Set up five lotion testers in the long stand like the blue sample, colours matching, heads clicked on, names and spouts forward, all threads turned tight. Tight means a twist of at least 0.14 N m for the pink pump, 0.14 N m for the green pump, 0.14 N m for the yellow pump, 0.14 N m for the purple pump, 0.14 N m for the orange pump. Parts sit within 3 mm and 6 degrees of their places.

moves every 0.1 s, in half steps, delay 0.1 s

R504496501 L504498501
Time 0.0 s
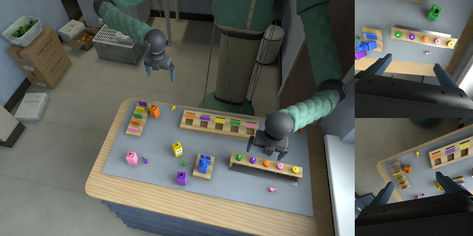C555 R467716462500600500594500466110e393679563 L572728362500600500594500466110e662721437

B500498501
B501494503
R501498503 L501496503 B502487506
B502480508
B503473511
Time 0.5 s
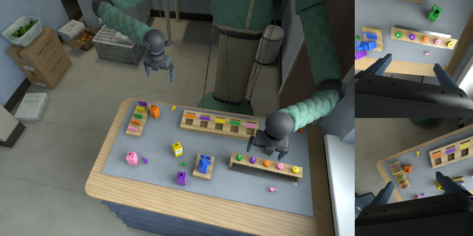C555 R466715461500600500594500467110e391679562 L572728362500600500594500467110e661721438

B504468514
B505463516
B505458518
B506453520
B507449522
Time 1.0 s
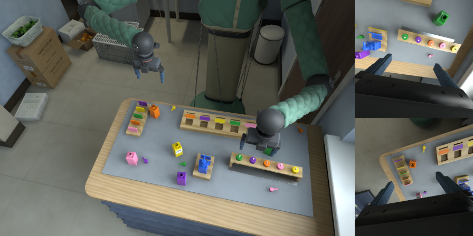C555 R453716458500600500596500473110e375679555 L564728366500600500596500473110e651721446

B507446523
B507445523
B508443524
B508442525
B508441525
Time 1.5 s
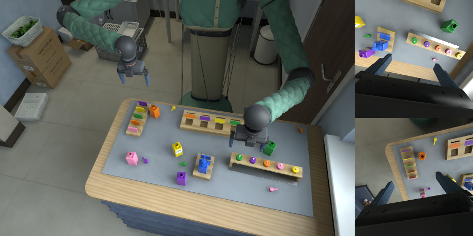C555 R435716453500600500598500481110e350679543 L554728371500600500598500481110e634721458

B508444524
B508445523
B507449522
B506452521
B506455519
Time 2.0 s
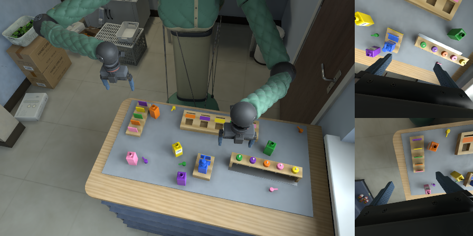C555 R418716445500600500600500490110e324679527 L544728374500600500600500490110e615721468

B505459517
B504465515
B504471513
B503477510
B502483507
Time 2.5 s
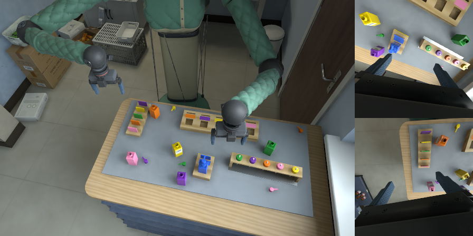C555 R407716440500600500600500496110e308679515 L537728376500600500600500496110e602721474

B501489505
hold
hold
hold
hold
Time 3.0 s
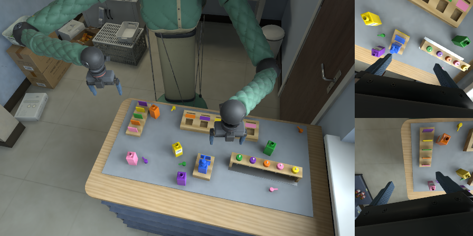C555 R405716439500600500600500497110e304679512 L536728377500600500600500497110e599721476

hold
R501500503 L501498503
R512504507500504500500 L517500506500504500500e518484498
R526512512500510500500 L538504512500508500500e549466506
R548526520500516500500 L570510520500514500500e587442518
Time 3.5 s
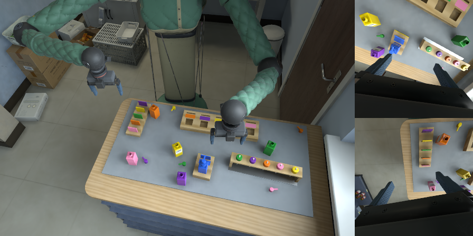C555 R406717440500600501600500495110e305679512 L538729377501600500600499495110e601720476

R565538526499522502460 L592516528499520502460e607430529
R580550532499528502460 L611520533499526502460e601446544
R589560536500532500460 L621522537499528502460e586468556
R591564536500534500500 L621524537500530500480
R587562535498534499473 L619524536500528500500
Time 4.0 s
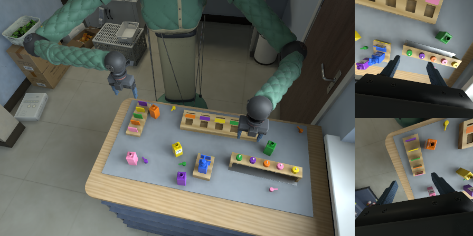C555 R426730447500600501596501471078e313690505 L564734385500600500597500474070e628707488

R587568537498534499500 L617530535500528500500
R581568535500532500500 L609540534502526501500
R568574530500526500500 L594558529500524500500
R554576522499522497500 L573574523500518500500
R533570515499514497500 L543578516500512500500
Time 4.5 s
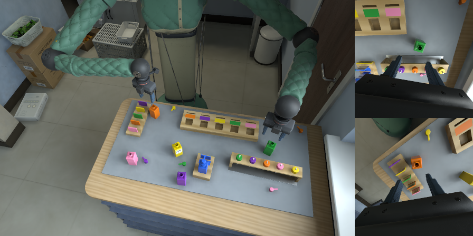C555 R447749455499600500584501446062e328707497 L593747393500600500587500451062e645702507

R515560510500508500500 L521568508
R504544506 L505550504
R499526502 L499532504
R499512504 L499514504
R499502504
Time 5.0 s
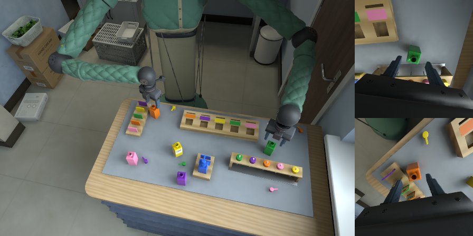C555 R451762456499600500581501441062e332715499 L597762394500600500586500448062e646705512

hold
hold
hold
hold
R497496503 L497494503
R494496504 L495492502
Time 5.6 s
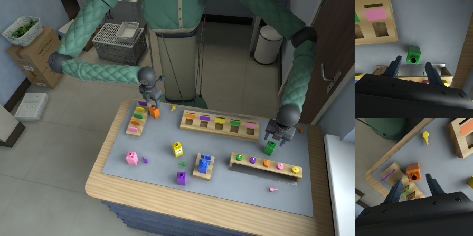C555 R451762457499600500581500441062e332715499 L598762394500600500586500449062e646705512

L495492502
hold
hold
hold
R500510500 L499510502
R503526499 L499526502
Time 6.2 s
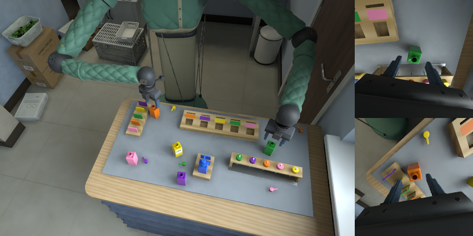C555 R450762457500600500581500441062e332715499 L597761394500600500586500449062e646705512

R502542501 L499542504
R499548502 L499548502
R497544501 L497544501
R497538501 L497536501
R497526503 L499522502
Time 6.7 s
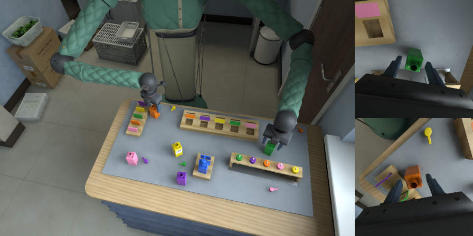C555 R451772456499600500581501441062e333719501 L597772394500600500586500449062e644709512

R499514504498502499474 L499512502500500500474
hold
hold
hold
hold
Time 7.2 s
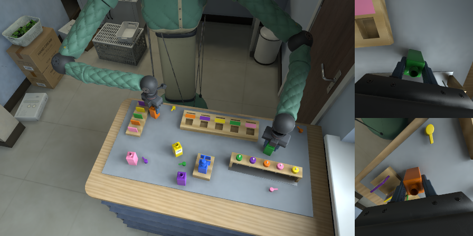C555 R451776457500600500580500440039e333720502 L597776394500600500586501448039e643711512

R497496501500500500495
L499496504498500499495
hold
R499494502 L499494504500498500500
R502480501 L497480503e493494485
R507464498500506500500 L493462506500492500500
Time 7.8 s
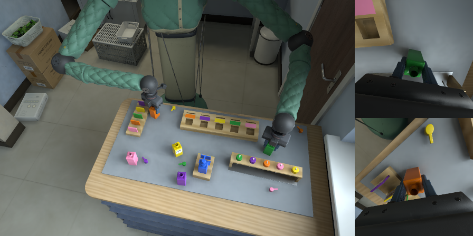C555 R451776456500600500580500440039e333720502 L597776394500600500586500449039e644710513

R527446491500520500500e531510475 L481446516500474500500
R551438485500536500500e555524461 L463440529500452500500
R577438476500554500500 L446442542500430500500
R595442467500568500500e601524431 L435450553500414500500
R603448464500572500500e596486410 L432458556500408500500
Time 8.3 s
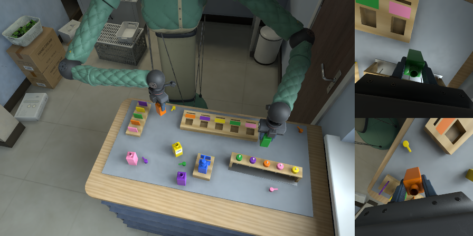C555 R464762452500600500557500418039e343723495 L588763401500600499599500488039e646709514

R599454464498570499500e585460404 L433462554502410501500
R594462467498568499500e581460415 L430462555502408501500
R588470471499564497500e581462426 L427460558500404500500
R573490476499556497500e571474448 L431462558500406500500
R558518481501546498500e563506474 L435474555500412500500
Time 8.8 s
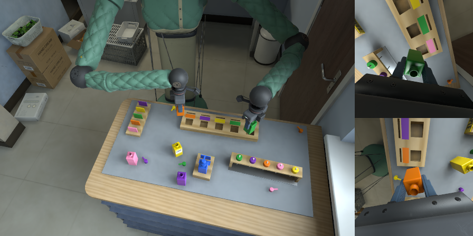C555 R490753442500600500499500400039e367716473 L571754415500600500574500567039e642717518

R542544486500532500500 L442496547500422500500e472536500
R524558492498518499500 L454524536500438500500e485518499
R512556496498510499500 L469548527500456500500e487518506
R502540501 L481562516500476500500e483528511
R499520504 L490556509500490500500e484524509
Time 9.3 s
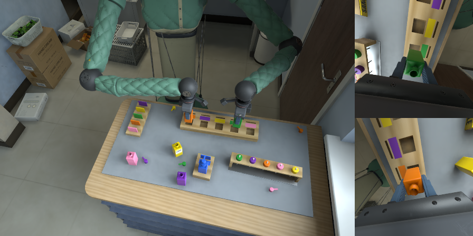C555 R498764439500600500477500403039e377721472 L559757425500600500527500596039e638725521

R497506503 L496542505500496500500
L499520502
hold
hold
hold
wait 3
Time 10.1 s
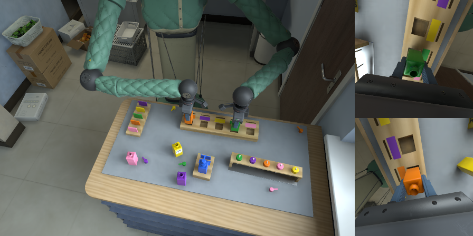C555 R498767439500600500477500403039e377722472 L558767425500600500523500597039e636728524

hold
R499498502 L499502502
R500500500 L499510502
R500506500500502500500 L499516502
R499512502 L499520502
R499518502 L499520502
R499520502 L499516502500500500500
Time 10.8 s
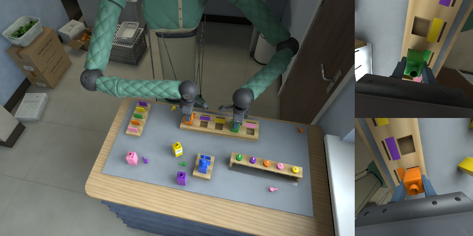C555 R499769439500600500476500403039e377722473 L559771425500600500523500597039e636729525

R499516504 L499508502
R497510503 L499504502500500500515
R497506501
R497504501500500500515
hold
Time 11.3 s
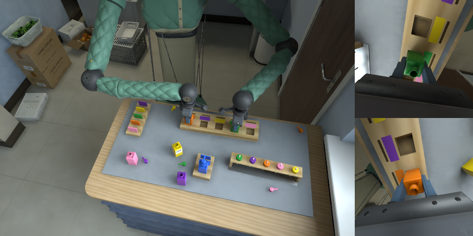C555 R499774439500600500476500403039e377724474 L559774425500600500523500597043e635730525

hold
L497496503
L497494503
L497478503
R499494504 L497456501
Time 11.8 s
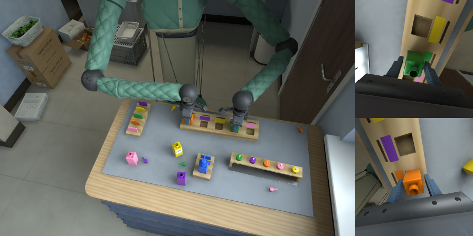C555 R499774439500600500476500403054e377724474 L559774425500600500523500597054e635730525

R499480502 L499424502
R499462502 L498398499e509470465
R499432502 L497386490e523436445
R497408503 L497396480e529416434
R491396501 L497420463500498500500e509438437
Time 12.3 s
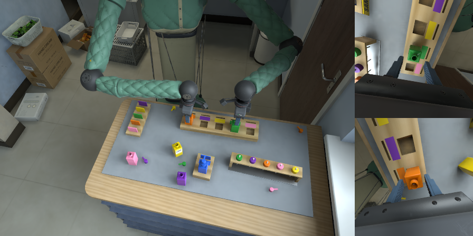C555 R499767439500600500476500403054e377722472 L558754424500600500523500597054e639722519

R482400502e484430462 L494448447500496500490e487464438
R469424503e470430467 L491470422500494500500e464486431
R454452502500500500470 L493478399500492500500e446498422
R435482503 L490484385500492500500e433504415
R414502502 L490484385498492499500e433498417
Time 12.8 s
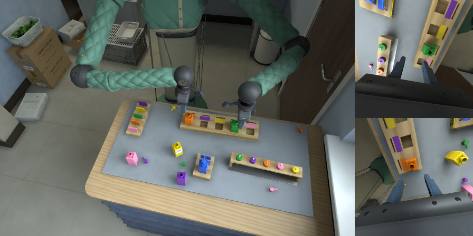C555 R493746439500600500476500403054e371708466 L558741406500600500519500598044e636712502

R394514503 L492488403498492499500e439496428
R383516503 L494496425498494499500
R378516506 L497524445498496499500
R376516505 L498552461
R377518503 L498570476
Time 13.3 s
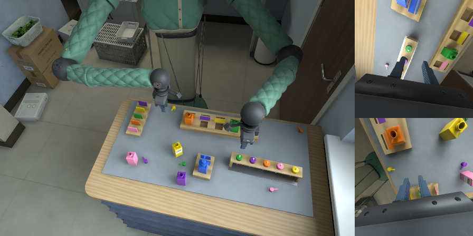C555 R465749439500600500476500403024e346705479 L556742382500600501512499599044e623711487

R377518503 L498572489
R384516501 L499558497
R399516501 L497534501
R418526503 L499514502
R439540503 L499504502
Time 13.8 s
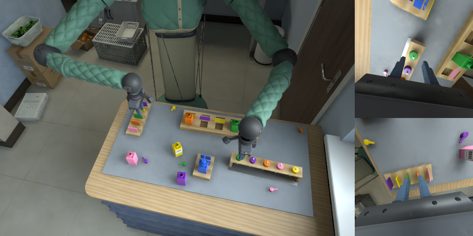C555 R434754439500600500476500403024e322698497 L556758378500600500512500599044e619717488

R463552501
R480560501
R493550502
R499528502
R501514503
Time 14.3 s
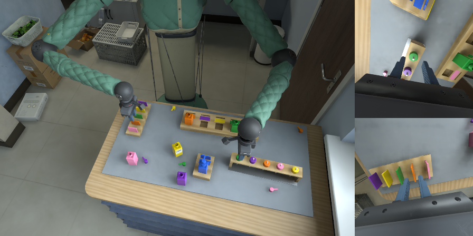C555 R425767439500600500476500403024e317700505 L556759378500600500512500599044e619717488

hold
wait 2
R499496502
hold
R501496503 L501498503
R503496503
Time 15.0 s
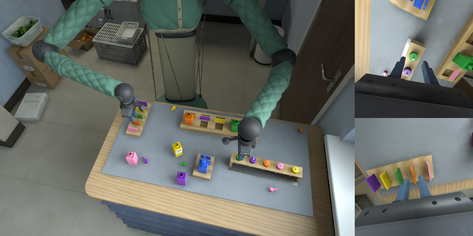C555 R425769439500600500476500403024e318701505 L556759378500600500512500599044e619717488

hold
hold
hold
R500512500 L501514503500498500500
R502526501 L499530502e486506493
R502534501 L499540502
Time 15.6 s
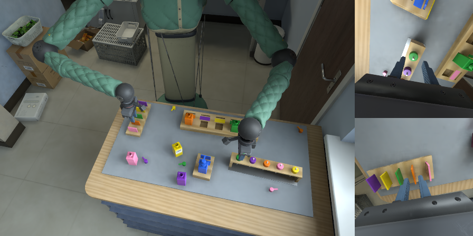C555 R425769439500600500476500403024e318701505 L556759378500600500512500599044e619717488

R502532501 L501538498
R501524503 L499530502
R501514503500498500476 L501516503500500500479
R499504502 L501504503
hold
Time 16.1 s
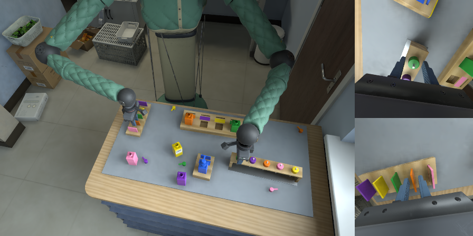C555 R425778439500600500477500403016e319704506 L556769378500600500512500599044e618720489

hold
L499498502498500499493
hold
L501498503500500500500
hold
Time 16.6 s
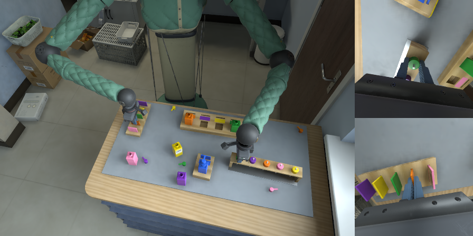C555 R425778439500600500477500403004e320704506 L556769378500600500512500599027e618720489

hold
hold
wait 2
R499482502 L499482502
R501462503 L499464502
R506434502 L499450502
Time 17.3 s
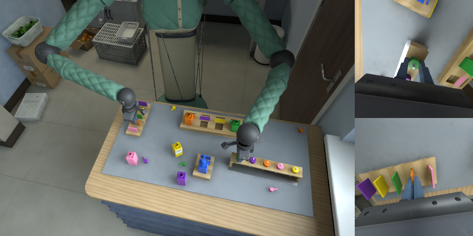C555 R425777439500600500477500403004e319704506 L556768378500600500512500599027e618720489

R513412505 L501444503
R529404509e511474466 L501442503
R551408513 L501444503
R578426514 L499448502
R598450518 L500448504e496482482
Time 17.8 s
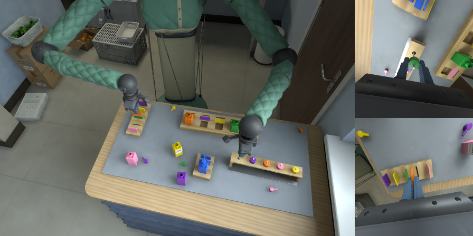C555 R433754441500600500477500403004e320698500 L556754378500600500511500599027e619716487

R612474521 L501450520500494500500e505484493
R615490524 L504452542500488500500
R619498525 L505448572500482500500e534488523
R619500525 L505442596500476500500e556470534
R619500525 L507440612502472501500e573446538
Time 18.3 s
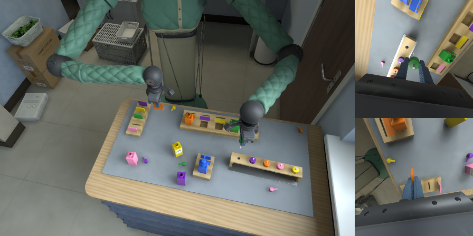C555 R460750445500600500477500403004e341705483 L557742386500600499504501600027e626712490

R615500524 L506446615502472501500e566452542
R615512524 L504454615502470501500e555474548
R609524522 L502470608502472501500e541492550
R587546518 L501498588502478501500e530502545
R568562513 L499524570502482501500
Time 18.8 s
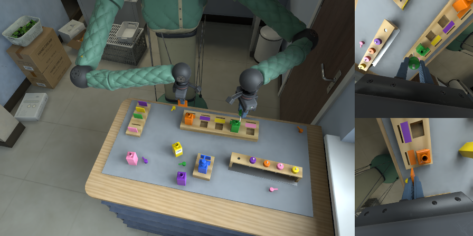C555 R494754451499600500477500403004e368714471 L559730417500600499476501597027e643702504

R540568508 L498546546502488501500
R517560506 L499556525500492500500
R503546503 L498548512
R499528502 L498530506
R499512504 L499512504
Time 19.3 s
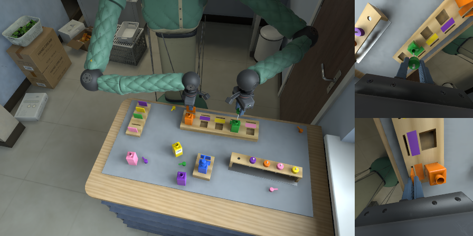C555 R502770453500600500477500403004e378721472 L559742425500600500468500595027e647705513

R499502504 L499502504
hold
hold
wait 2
L496496500
R495498502 L493496502
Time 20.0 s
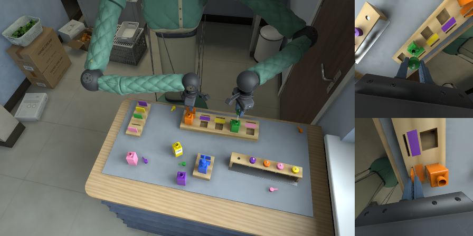C555 R502771453500600500477500403004e378722472 L559744425500600500468500595027e647705514

hold
hold
hold
hold
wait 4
R499500502 L500512500
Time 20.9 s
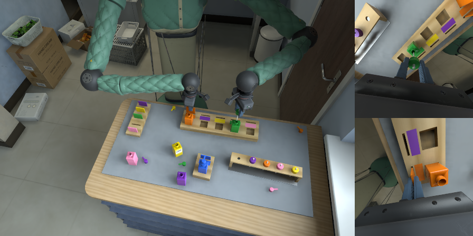C555 R502771453500600500477500403004e377722472 L558744425500600500468500595027e647706514

R501502503 L500528500
R501504503 L500550500
R499506502 L500562500
R499508502 L499560502
R497506501 L497546503
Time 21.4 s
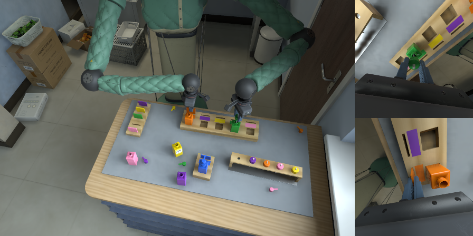C555 R502773453500600500477500403004e378723473 L559756425500600500468500595027e646709516

R497502503 L499530504e493508497
L499518502
L499508502
L497508503500506500500
L497502501500540500504
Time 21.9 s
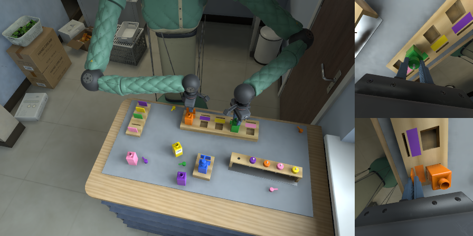C555 R502774453500600500477500403004e378723473 L559763425500600500469500595027e646711517

L497500501500578500500
L499500502500602500500
L499500502500610500500
L499500502498614499500e507472481
L497500501498616499500
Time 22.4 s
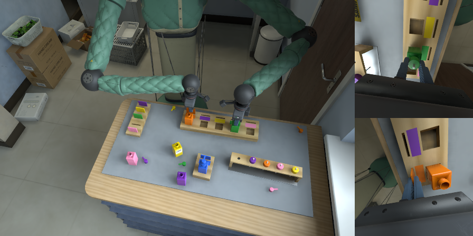C555 R502774453500600500477500403004e378723473 L559763425500600500545500589027e647706515

L499500502500616500500
L499500504500618500500
L499500504500616500500
L499500504501614498500e499478480
L499500504501614498500
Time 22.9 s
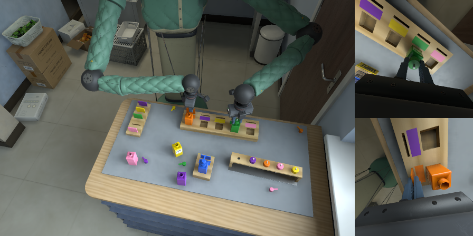C555 R502774453500600500477500403004e378723473 L559763425500600500600500503027e650699512

L499500504500614500500
L499498504500614500500
L499498504501616498500
L499498504501614498500
L499498502500616500500e498480482
